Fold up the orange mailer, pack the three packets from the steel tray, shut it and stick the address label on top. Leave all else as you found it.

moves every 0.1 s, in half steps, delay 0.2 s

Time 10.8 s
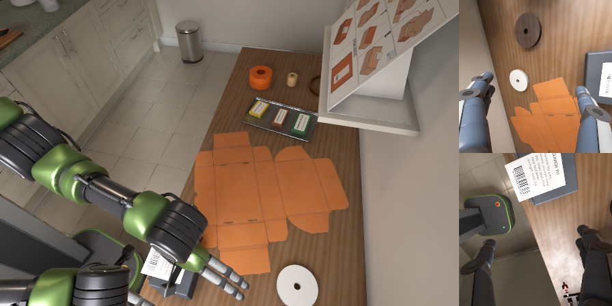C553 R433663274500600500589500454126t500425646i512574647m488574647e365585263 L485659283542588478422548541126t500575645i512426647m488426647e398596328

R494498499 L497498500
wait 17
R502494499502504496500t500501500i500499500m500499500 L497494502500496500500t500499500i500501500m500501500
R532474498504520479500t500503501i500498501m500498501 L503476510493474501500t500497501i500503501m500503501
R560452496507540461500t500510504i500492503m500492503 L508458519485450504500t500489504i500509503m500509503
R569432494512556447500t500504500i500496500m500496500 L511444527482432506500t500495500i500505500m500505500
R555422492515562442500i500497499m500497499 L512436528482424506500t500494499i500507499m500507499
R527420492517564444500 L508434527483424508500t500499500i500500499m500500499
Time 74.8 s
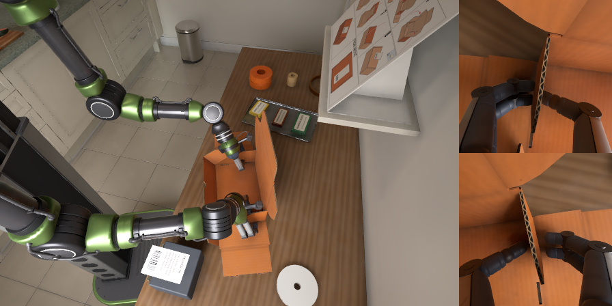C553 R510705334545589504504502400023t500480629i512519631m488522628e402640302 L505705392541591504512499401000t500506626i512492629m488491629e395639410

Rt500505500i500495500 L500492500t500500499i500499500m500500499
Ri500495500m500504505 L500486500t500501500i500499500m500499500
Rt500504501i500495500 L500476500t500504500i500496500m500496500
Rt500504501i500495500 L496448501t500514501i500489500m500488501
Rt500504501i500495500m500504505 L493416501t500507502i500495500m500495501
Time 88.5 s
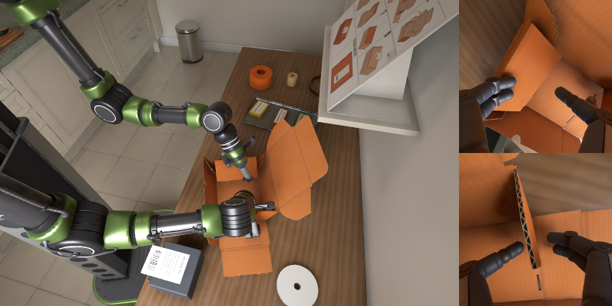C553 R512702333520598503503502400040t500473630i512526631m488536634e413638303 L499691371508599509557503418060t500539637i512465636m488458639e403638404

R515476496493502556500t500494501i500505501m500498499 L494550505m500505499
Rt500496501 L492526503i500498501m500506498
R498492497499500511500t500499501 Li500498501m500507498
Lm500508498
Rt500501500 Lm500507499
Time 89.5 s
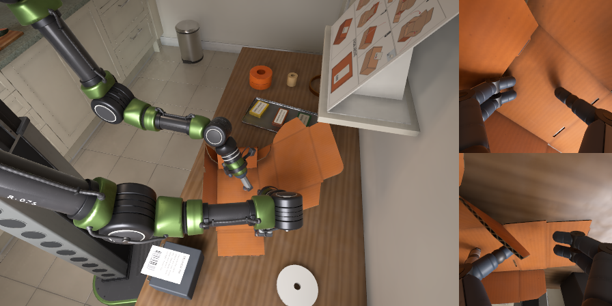C553 R514698332478598499502499400051t500465631i512532632m488534632e443625306 L500704371509599508558501418057t500538636i512463638m488464637e402638404

R497498522500502503500
R497496535499506506500t500498503i500503504m500502503
R498494542498506507500
R499494544499506508500t500498504i500502504m500502504 L490508500t500504504i500497503m500496504
R499494544499506506500t500499502i500501502 L487496490i500496503
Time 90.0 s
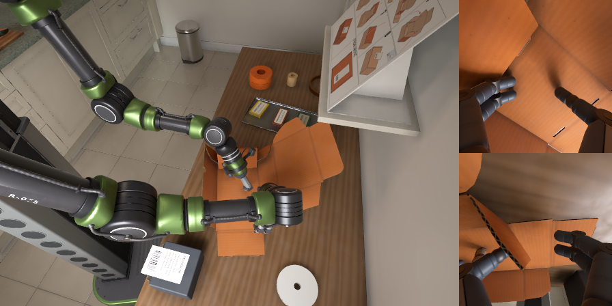C553 R514698336476597499501499400055t500463633i512535635m488535634e444625307 L500704371509599508558501418057t500538636i512463638m488464637e402638404

R497496535499506506500 L483482478t500505504m500495504
R497496522 L476464470t500505502
L476446466t500502500m500499500
L473436465t500498499m500501499
R496498501 L478446472i500500499m500502498
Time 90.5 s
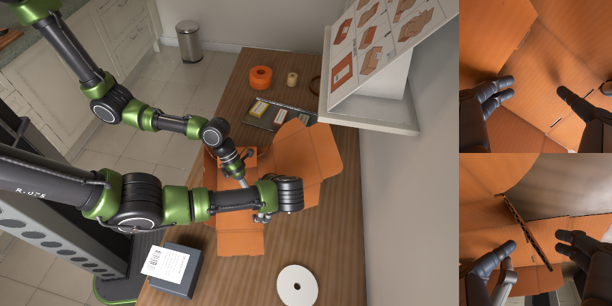C553 R514697343472596499497498400058t500462636i512537637m488537638e446623310 L497700367508599508557502418066t500543640i512459641m488459642e401638404

L485466484t500498499i500501499
Li500502499
L496494498500500500500
L499498498
hold
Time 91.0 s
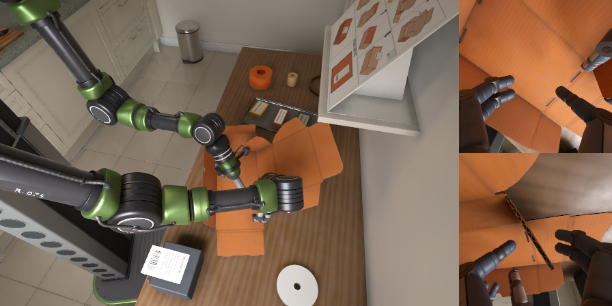C553 R514697343472596499497498400058t500462636i512537637m488537638e446623310 L494692363508599508557502418062t500540639i512460640m488461640e399638404

hold
hold
R496498501
R496496501 L496500501
hold
hold
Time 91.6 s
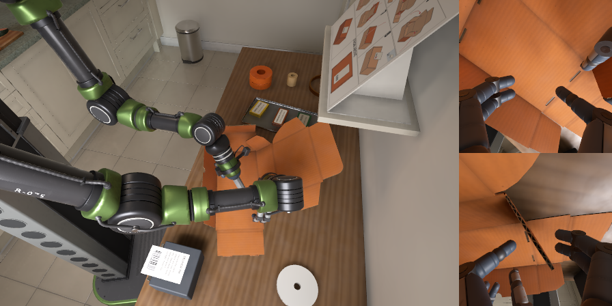C553 R514697343472596499497498400058t500462636i512537637m488537638e446623310 L494692363508599508557502418062t500540639i512461640m488461640e399638404

L498498501
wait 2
L509508557500504500500t500499499i500501499m500501499
L519518608502508499500t500499500i500501500m500501500
L522540631500510497500t500496500i500503500m500503500
Rt500504495i500496495m500496495 L521558616t500499499i500501499m500500499
